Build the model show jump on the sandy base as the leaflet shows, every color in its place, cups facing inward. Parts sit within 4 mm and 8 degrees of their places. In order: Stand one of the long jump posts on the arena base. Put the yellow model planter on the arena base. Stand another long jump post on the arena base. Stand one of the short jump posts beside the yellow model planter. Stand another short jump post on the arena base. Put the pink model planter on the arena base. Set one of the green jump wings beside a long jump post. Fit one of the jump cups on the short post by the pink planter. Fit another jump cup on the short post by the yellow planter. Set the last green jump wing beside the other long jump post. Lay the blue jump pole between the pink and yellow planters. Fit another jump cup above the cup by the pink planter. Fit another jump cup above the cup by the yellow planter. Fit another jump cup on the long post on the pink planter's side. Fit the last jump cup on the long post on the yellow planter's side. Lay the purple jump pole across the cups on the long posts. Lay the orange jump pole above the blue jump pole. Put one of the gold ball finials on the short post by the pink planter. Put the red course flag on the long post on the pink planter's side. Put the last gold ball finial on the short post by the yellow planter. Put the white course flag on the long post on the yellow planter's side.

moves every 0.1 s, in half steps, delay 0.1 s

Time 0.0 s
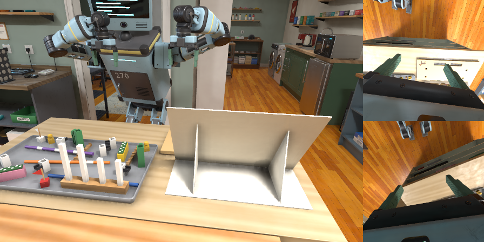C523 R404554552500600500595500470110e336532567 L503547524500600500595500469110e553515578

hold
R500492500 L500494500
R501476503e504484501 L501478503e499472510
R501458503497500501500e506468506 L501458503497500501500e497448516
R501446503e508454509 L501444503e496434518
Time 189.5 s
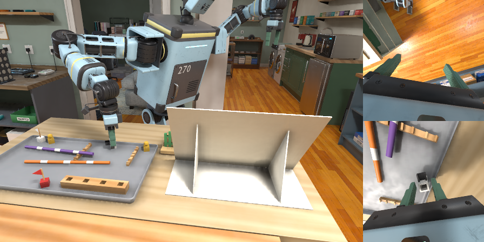C523 R433614456500600501463499593039e381524500 L631530601500600501568500573110e598489670

hold
hold
hold
hold
R500482500
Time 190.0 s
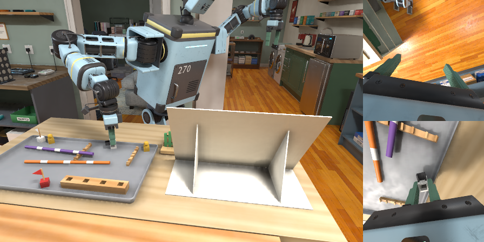C523 R433614456500600501463499593022e381524501 L631530601500600501568500573110e598489670

R502464501
R511450498
R527446490500502500500e498502499
R553442480500504500500e511512468
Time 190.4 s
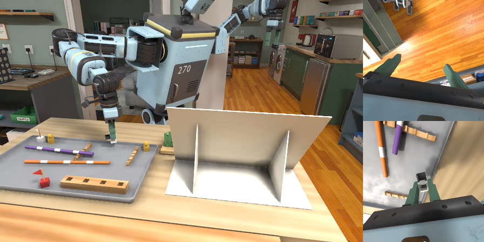C523 R435605456500600501463499593022e380522502 L631530601500600501568500573110e598489670

R582438471501506498500e524516436
R602436467500506500500e538518412
R609436465500508500500e550522401
R610436468502510501500
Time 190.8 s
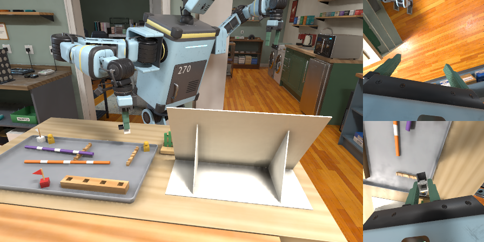C523 R452592450500600501467500594022e385525491 L631530601500600501568500573110e598489669

R614434469501510498500
R613436473501510498500
R612436475500512500500
R615440478500512500500
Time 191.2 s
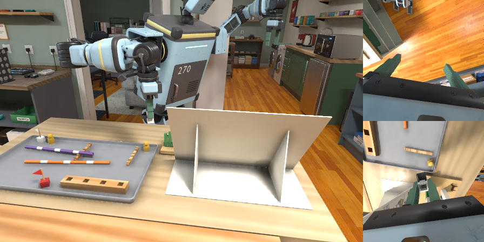C523 R476578444500600501474499597022e400530469 L631530601500600501568500573110e598489669

R617446478500512500500
R621462480500514500500e615502435
R627478482500514500500e622496446
R630492485498514499500e624496458
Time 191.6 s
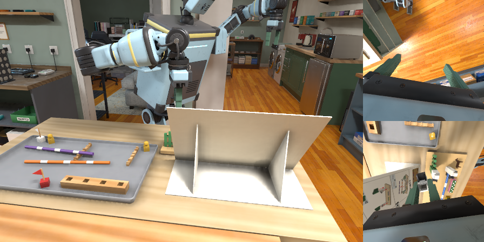C523 R502568439500600501484499599022e425532453 L631530601500600501568500573110e598489669

R631498487498514499500
R630500491498514499500
R629500493498514499500
R630500496500514500500
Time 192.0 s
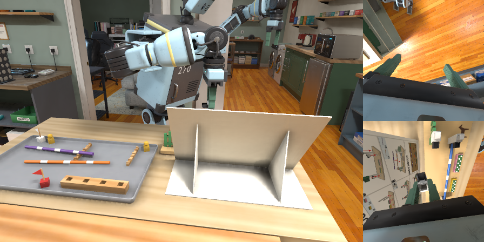C523 R530567437499600501495499600022e452531446 L631530601500600501568500573110e598489669

R630500497500514500500
R631502500499514497500e627484524
R630502504499512497500
R621500505498510499500
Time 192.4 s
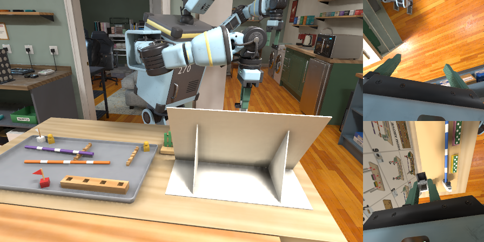C523 R558567437499600502505498600022e481529448 L631530601500600501568500573110e598489669

R612502506498508499500
R597502507498506499500
R577506505498504499500
R562508504
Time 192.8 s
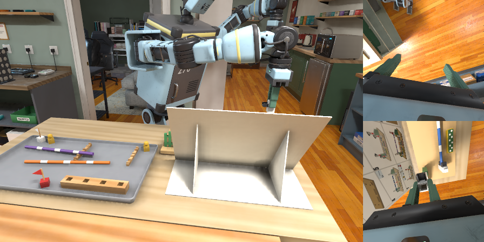C523 R581567440499600502511498599022e507526461 L631530601500600501568500573110e598489669

R544516500499502497500
R525530500
R510532497498500499500
R501518496
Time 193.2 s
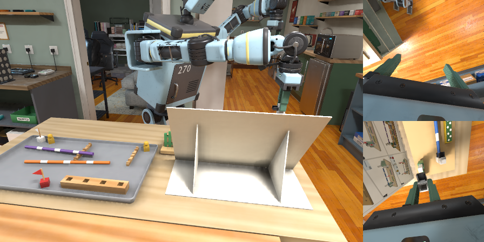C523 R589571440500600501512499599022e520525472 L631530601500600501568500573110e598489670

R499506497
hold
hold
hold
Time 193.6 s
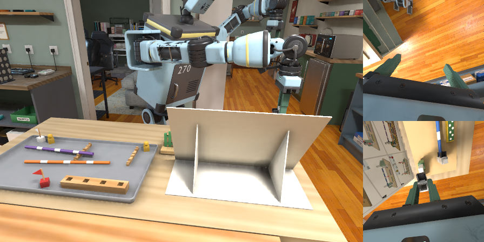C523 R589572440500600501512499599022e520526472 L631530601500600501568500573110e598489670

hold
R492502499
R480502502500502500500
R475506500
R475510500500500500500
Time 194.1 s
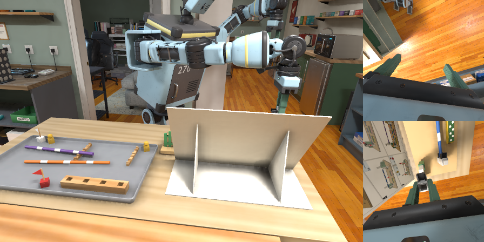C523 R587573440500600500513500599022e516527469 L631530601500600500568500573110e598489670

R482514502
R489516501
R496518501
R500518500
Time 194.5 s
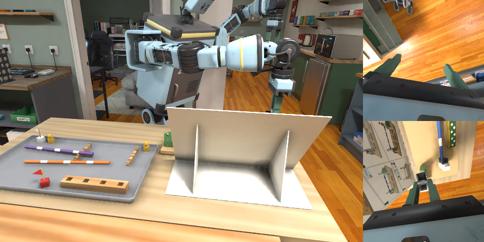C523 R583576440500600500513500599022e511530463 L631530601500600500568500573110e598489670

R500512500
R500506500
hold
hold
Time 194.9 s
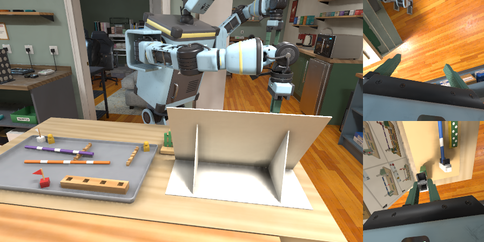C523 R583578440500600500513500599022e510532463 L631530601500600501568500573110e598489670

R500520500
R500540500e497514497
R500552500
R501548498
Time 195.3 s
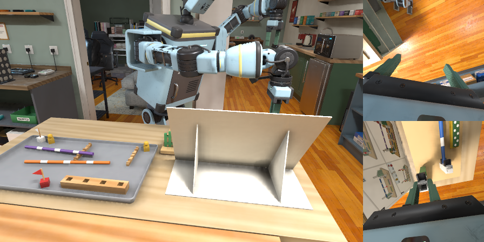C523 R583583440499600500512500599022e510534463 L631530601500600501568500573110e598489670

R500536500
R500516500
R500504500
hold
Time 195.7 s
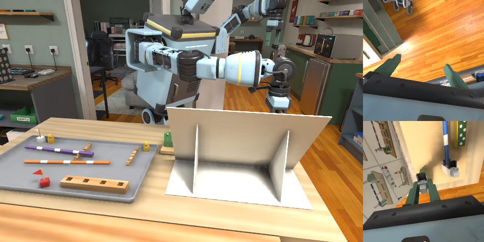C523 R583590440500600500512500599022e510537463 L631530601500600501568500573110e598489670

hold
R500502500500500500517
hold
hold
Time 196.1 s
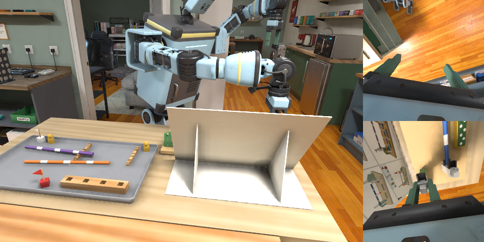C523 R583590440500600501513499599030e510537463 L631530601500600501568500573110e598489670

hold
hold
hold
R500482500
R500462500
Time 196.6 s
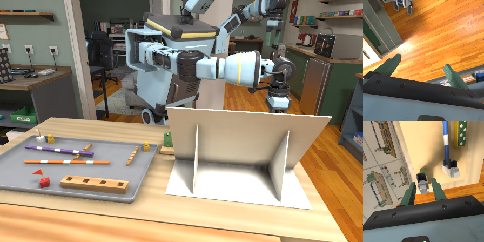C523 R583590440500600500513500599039e510537463 L631530601500600501568500573110e598489670

R498442499
R491436501
R464448500
R432464502500502500489e420490450
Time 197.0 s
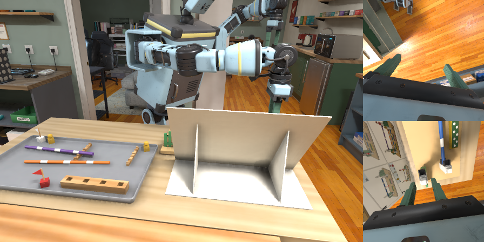C523 R582579440500600500512500599039e509532462 L631530601500600501568500573110e598489670

R401480500e390500439
R381488502e373506444
R370494503500502500500
R367496501
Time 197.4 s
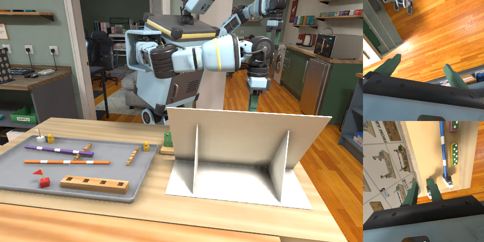C523 R560574441500600500513500599028e488532450 L631530601500600500568500573110e598489669

R367502501502502501500
R365500499
R364500496502502501500
R364498496
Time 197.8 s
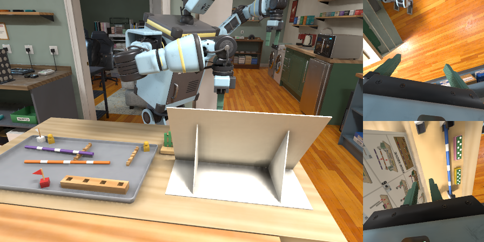C523 R535573440501600499515500599028e459534445 L631530601500600500568500573110e598489670

R364500496500502500500
R365500494
R365506492502502501500
R367512493502502501500
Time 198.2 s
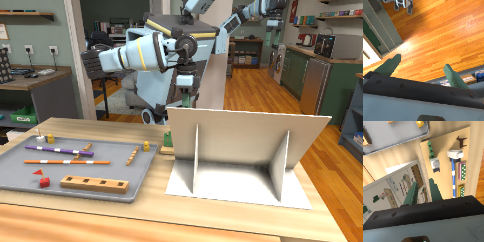C523 R506573439502600499516501599028e430533450 L631530601500600500568500573110e598489670

R368524491500504500500
R370532492
R370536492e404482584
R370538492500502500500e418484586
